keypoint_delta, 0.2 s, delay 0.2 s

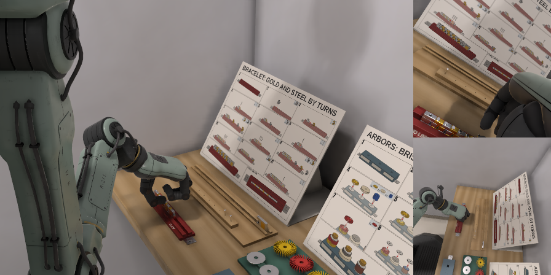R -101 714 1069, 7 100 5, 92 -9 38, 3, tips 22 40 128, 24 72 131, 8 52 89, -13 48 79. Camera 756, -1 45 89, 100 2 0

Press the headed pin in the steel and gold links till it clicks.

R511496510495500493503500496t500500500i501500500m500500500
